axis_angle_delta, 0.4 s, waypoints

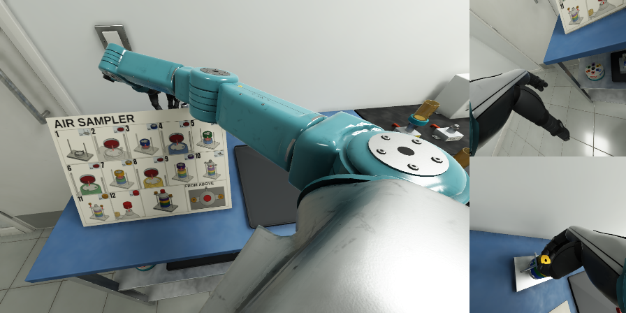R 659 -374 1001, 0 0 -100, 7 -100 0, 18, tips 14 30 124, 21 62 125, 4 64 125. L 364 196 892, -6 0 -100, -100 0 6, 96, tips 15 12 123, 21 -106 124, 4 -106 125. Base. Head -53 46. Camera 119 -64 1360, 42 -55 -72, -80 -61 0

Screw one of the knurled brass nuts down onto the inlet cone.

right rotation: 0.03 -0.02 1.00 2.1; gripper: 1.8; thumb: 0.0 -0.1 0.0; index: 0.0 0.1 0.0; middle: 0.0 0.1 0.0
left position: 0.0 0.0 0.0; rotation: 0.21 -0.98 0.05 0.4
base: 0.0 0.0 0.0
